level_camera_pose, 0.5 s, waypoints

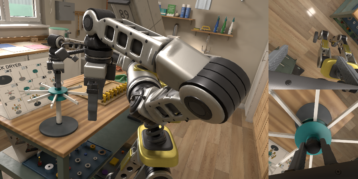R -341 378 911, 0 100 0, 47 0 -89, 32. L -75 243 470, 0 100 0, -4 0 100, 110. Base. Camera 631, 4 37 93, 99 -11 0
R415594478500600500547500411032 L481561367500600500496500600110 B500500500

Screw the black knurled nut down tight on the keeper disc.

R415594478500600500444500417000
